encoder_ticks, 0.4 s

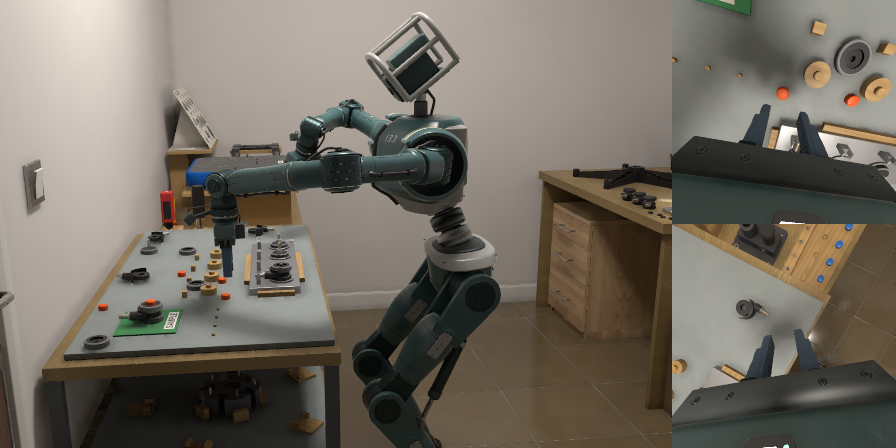R joints 124 69 -116 136 -100 96 114, 365 -317 174, 27 -32 -91, -76 -64 0, 30. L joints 97 41 -105 75 -82 82 32, 553 273 88, -1 -1 -100, 0 -100 1, 38. Torso joints 341. Base. Camera 448 1873 585, -9 -97 -24, -99 10 -2
3462,2829,726,3597,913,3139,3341,30,3147,2515,857,2900,1119,2978,2418,38,341,0,0,2048

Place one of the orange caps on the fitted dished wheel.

3461,2830,725,3597,913,3139,3341,30,3104,2497,851,2856,1102,2938,2395,38,341,0,0,2048
